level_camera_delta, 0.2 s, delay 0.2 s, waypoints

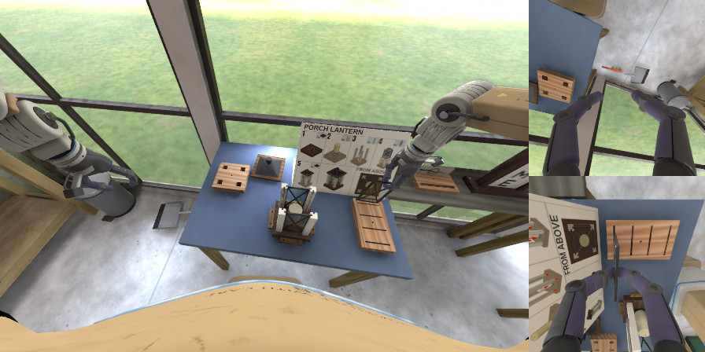R 428 511 350, 0 100 0, -18 0 -98, 0, tips 0 -9 145, 0 6 146. L -411 416 278, -5 99 16, -96 0 -29, 42, tips 0 30 146, 0 -29 147. Base. Camera 709, 0 80 60, 100 0 0

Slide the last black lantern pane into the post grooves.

R450465487499531501500t500515493i500478488 L500500500500500500500t500500500i500500500 B500500501
